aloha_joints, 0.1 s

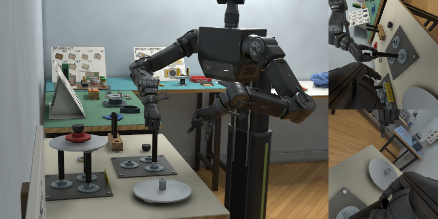R joints 62 21 -81 90 62 -51 3, 506 60 157, 0 0 -100, 43 90 1, 9, tips 16 24 106, 13 55 106, 5 38 57, -8 35 52, -18 34 47. L joints 3 48 0 112 80 -67 -87, 481 285 201, 57 0 -82, 0 100 0, 61, tips 13 11 103, 13 -89 104, 5 -37 63, -8 -34 56, -18 -33 50. Torso joints 829. Base. Camera 1575 1510 649, -59 -78 -21, -80 60 2
[0.050, 0.846, 0.001, 1.947, 1.401, -1.163, -1.526, 0.75, 0.013, 0.011, 0.103, 0.013, -0.089, 0.104, 0.005, -0.037, 0.063, -0.008, -0.034, 0.056, -0.018, -0.033, 0.050, 1.082, 0.362, -1.407, 1.563, 1.082, -0.893, 0.048, 0.12, 0.016, 0.024, 0.106, 0.013, 0.055, 0.106, 0.005, 0.038, 0.057, -0.008, 0.035, 0.052, -0.018, 0.034, 0.047, 0.829, 0.000, 0.000, 0.000]

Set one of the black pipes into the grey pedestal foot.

[0.050, 0.847, 0.001, 1.946, 1.401, -1.163, -1.525, 0.76, 0.013, 0.010, 0.103, 0.013, -0.089, 0.104, 0.005, -0.037, 0.063, -0.009, -0.034, 0.056, -0.018, -0.032, 0.051, 1.082, 0.362, -1.407, 1.563, 1.082, -0.894, 0.050, 0.17, 0.015, 0.022, 0.105, 0.014, 0.058, 0.106, 0.005, 0.038, 0.057, -0.008, 0.035, 0.051, -0.018, 0.034, 0.047, 0.829, 0.000, 0.000, 0.000]
